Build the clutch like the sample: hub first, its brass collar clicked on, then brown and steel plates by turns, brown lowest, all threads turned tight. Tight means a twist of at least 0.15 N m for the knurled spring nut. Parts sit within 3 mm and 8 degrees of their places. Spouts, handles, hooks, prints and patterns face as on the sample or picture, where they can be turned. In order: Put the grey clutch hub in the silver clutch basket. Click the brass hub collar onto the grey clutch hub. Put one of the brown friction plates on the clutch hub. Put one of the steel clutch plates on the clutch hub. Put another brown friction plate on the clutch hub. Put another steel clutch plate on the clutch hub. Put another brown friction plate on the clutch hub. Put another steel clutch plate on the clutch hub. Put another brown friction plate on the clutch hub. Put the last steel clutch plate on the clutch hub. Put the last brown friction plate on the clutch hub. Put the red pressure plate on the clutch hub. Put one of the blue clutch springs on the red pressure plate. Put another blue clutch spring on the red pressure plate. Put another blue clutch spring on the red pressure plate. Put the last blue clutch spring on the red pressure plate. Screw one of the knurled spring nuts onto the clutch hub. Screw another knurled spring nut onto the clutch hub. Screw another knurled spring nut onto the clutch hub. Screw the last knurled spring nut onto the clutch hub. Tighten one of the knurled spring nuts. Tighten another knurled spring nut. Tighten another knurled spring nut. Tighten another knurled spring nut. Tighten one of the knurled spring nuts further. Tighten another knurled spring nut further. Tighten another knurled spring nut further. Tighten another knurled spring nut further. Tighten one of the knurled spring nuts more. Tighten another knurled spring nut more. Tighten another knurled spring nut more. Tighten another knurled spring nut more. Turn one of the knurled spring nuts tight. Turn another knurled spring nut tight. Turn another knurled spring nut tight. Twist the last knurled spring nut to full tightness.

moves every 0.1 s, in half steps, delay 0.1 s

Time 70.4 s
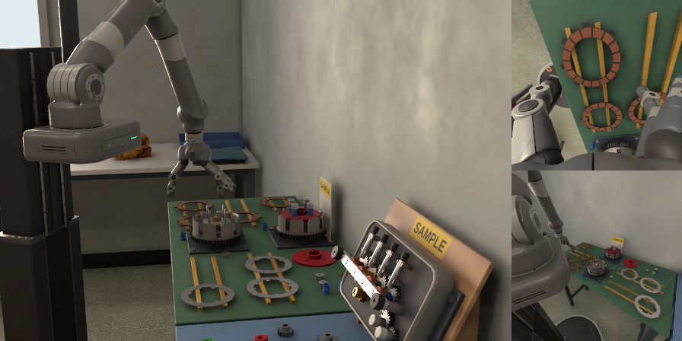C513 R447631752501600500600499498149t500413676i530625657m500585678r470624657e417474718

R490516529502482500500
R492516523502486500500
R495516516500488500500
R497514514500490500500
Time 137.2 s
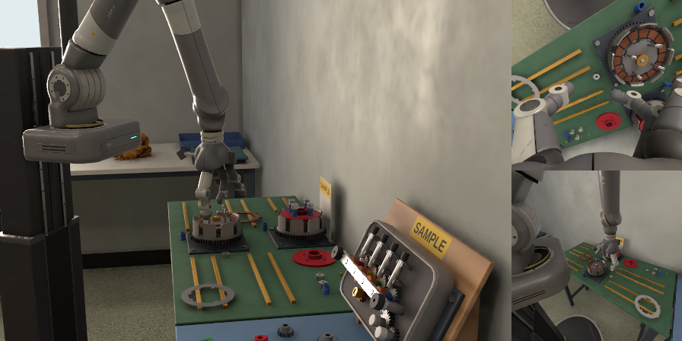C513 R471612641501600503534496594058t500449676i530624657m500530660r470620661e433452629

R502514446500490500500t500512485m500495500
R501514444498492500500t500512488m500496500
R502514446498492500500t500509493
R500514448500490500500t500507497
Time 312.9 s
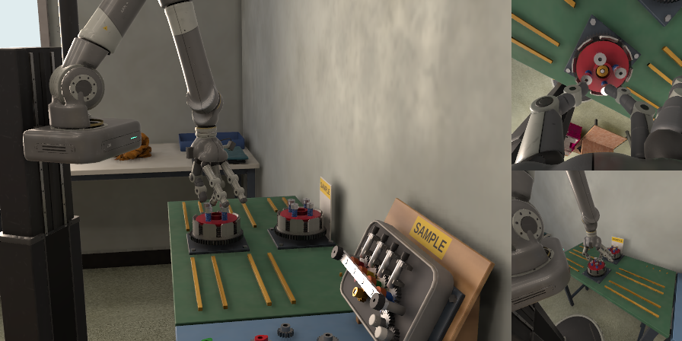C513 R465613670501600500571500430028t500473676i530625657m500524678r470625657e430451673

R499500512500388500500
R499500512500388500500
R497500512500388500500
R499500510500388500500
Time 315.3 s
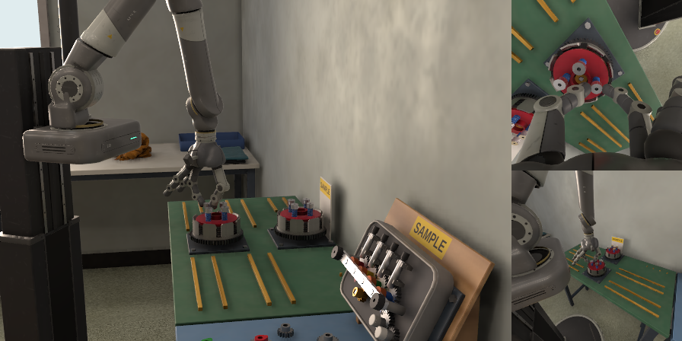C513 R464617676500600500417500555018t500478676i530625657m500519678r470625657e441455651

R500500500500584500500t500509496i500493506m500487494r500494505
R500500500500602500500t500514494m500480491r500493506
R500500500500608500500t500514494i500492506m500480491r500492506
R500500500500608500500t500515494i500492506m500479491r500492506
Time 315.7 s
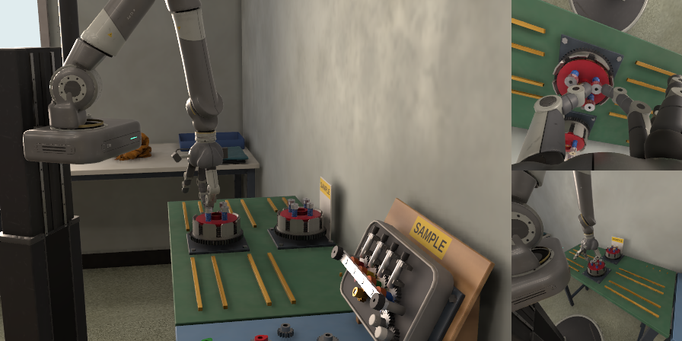C513 R464617675500600500470500595015t500479676i530619662m500517677r470619662e439454657

R500500502500610500500i500492506r500492506
R500498502500610500500t500514495i500492505r500492505
R500498502500608500500i500492505m500480492r500492505
R500500502500608500500i500492505r500492505
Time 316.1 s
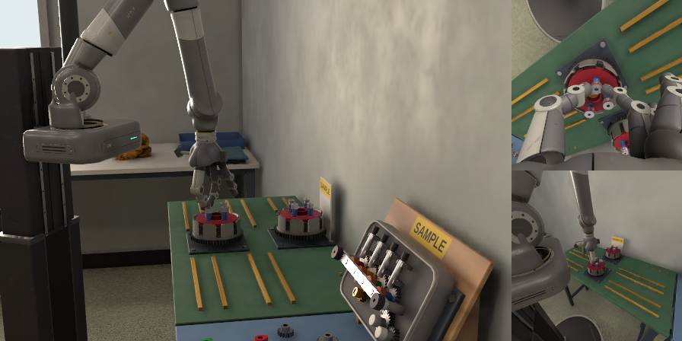C513 R464617675500600500552500585015t500479676i530609669m500517677r470609669e437454663

R500500500500608500500i500492505r500492505
R500500500500610500500i500492505r500492505
R500500502502610500500
R500498500502608500500
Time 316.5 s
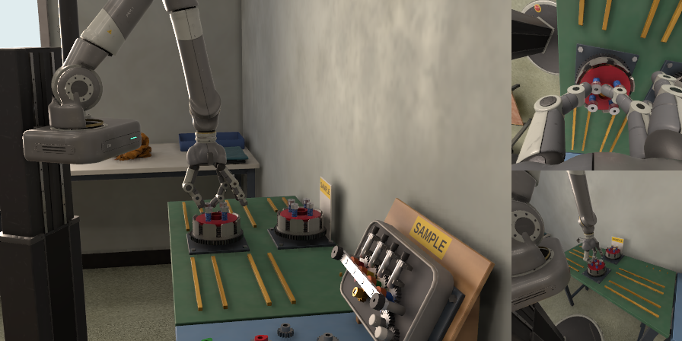C513 R464618675500600500596500527015t500479676i530601674m500517677r470601674e435454669

R500500500500608500500e487502537
R500500502500608500500r500500499
R500498502500610500500
R502500500500610500500i500500499r500499500
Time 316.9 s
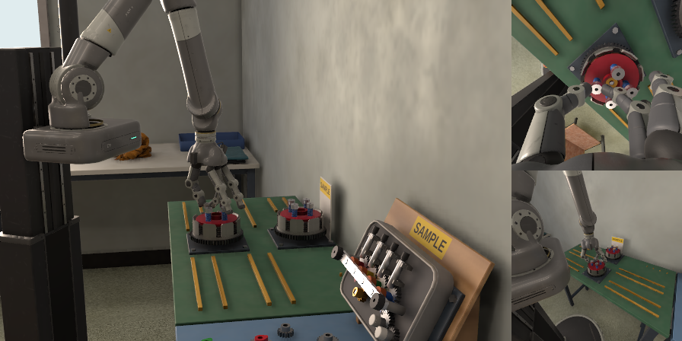C513 R464617675500600500577500437015t500480676i530598676m500517678r470597675e433454676

R502500500500608500500r500497501
R500500500500608500500i500499500
R500500500500608500500i500497501
R500500500500608500500
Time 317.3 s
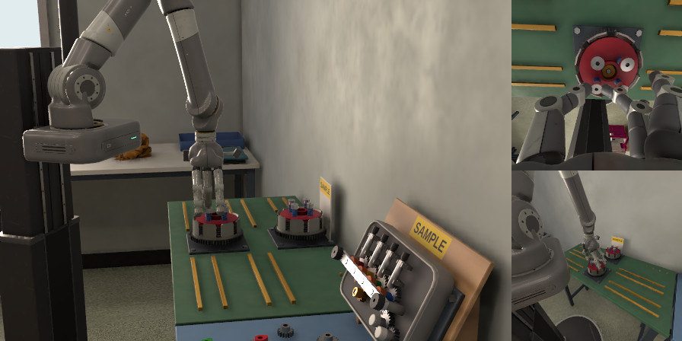C513 R463617675500600500504500400015t500480676i530597675m500517678r470595676e430456685

R500500500500610500500
R500500500500610500500
R500500500500610500500
R500500500500610500500
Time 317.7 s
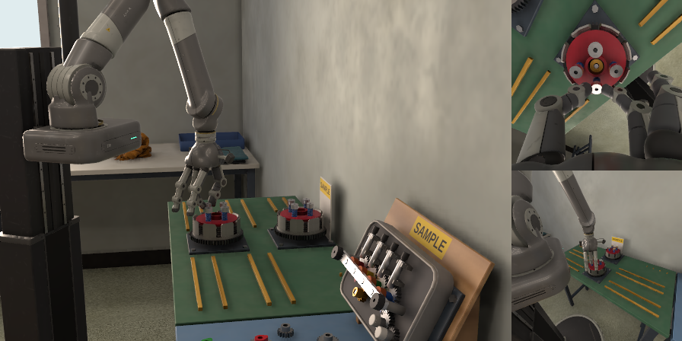C513 R464617675500600500427500432015t500480676i530595676m500518678r470595676e426459695

R500500500500608500500
R498500500500608500500
R498500500500608500500e476532554
R498500500500604500500
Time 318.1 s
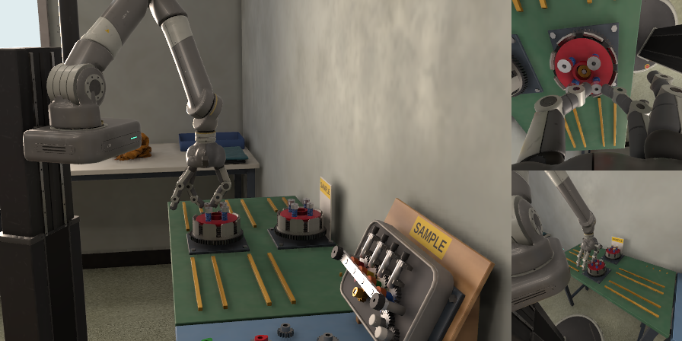C513 R464617676500600501400500509014t500480676i530595676m500517678r470595676e421464706

R498500500498588500500
R498500500500570500500
R498500498500542500500
hold
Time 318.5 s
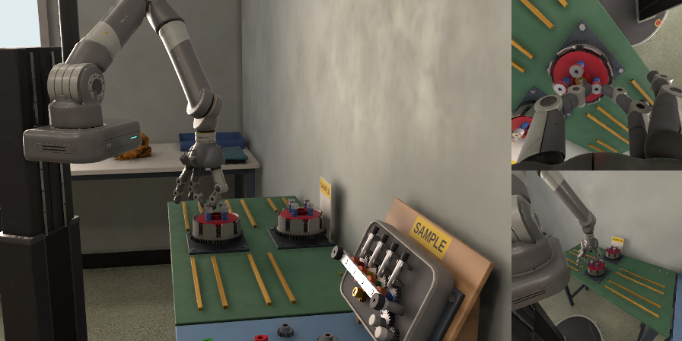C513 R464617676500600500425500566014t500480676i530595676m500517678r470595676e417470715

R498500500
hold
Rt500511495m500483493
R498500500500504500500t500504499m500494498
R498500500500508500500t500499500m500501500
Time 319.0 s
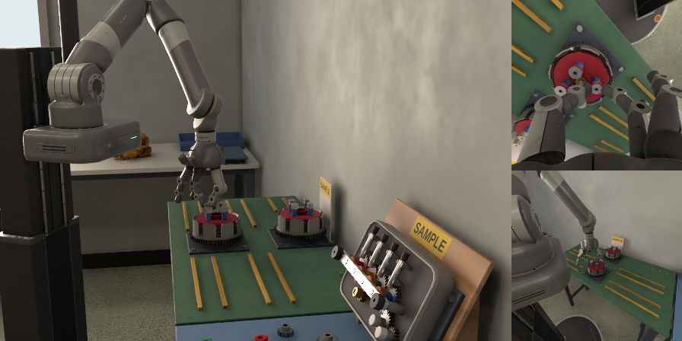C513 R464618676500600500426500567015t500479676i530595676m500517678r470595676e417471716

R498498498500506500500t500498500m500502500
R498498498500504500500t500497500m500503500
R500496500t500497500m500504500
R500492500500494500500t500494500i500513493m500506500r500514493
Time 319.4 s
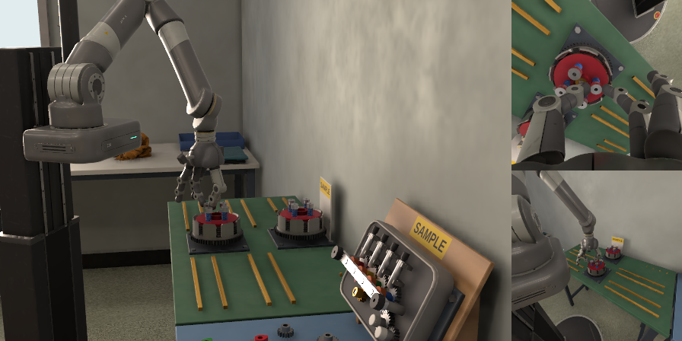C513 R463617676500600500429500571020t500476676i530595676m500520678r470595676e416471716

R500488500500470500500t500496500i500520489r500517491
R500484498500446500500i500520488r500517490
R502484498500420500500i500517488r500516489
R500488500500400500500i500511491m500501500r500513490
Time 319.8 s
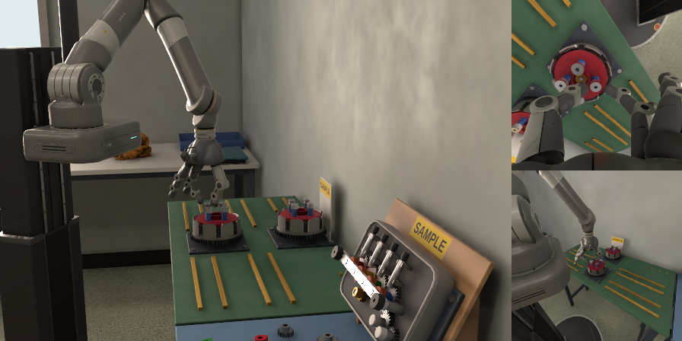C513 R463615676500600500416500554030t500472676i530612667m500525678r470610668e416467713

R502494500500392500500i500507494r500509493
R504498498500392500500i500504497
R506498496500392500500r500504496
R506498496500392500500t500501500r500503497
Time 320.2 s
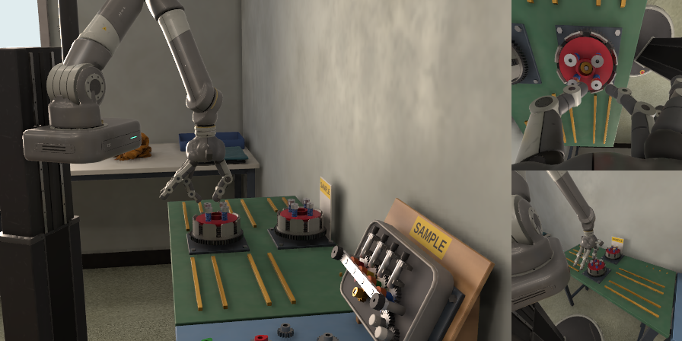C513 R464613675500600500403500476031t500472676i530624657m500526678r470622659e419460701

R507500493500392500500t500504499i500499501m500495499r500501499
R509500491500392500500t500501500m500499500r500503497
R511500491500390500500r500504496
R513500491500390500500
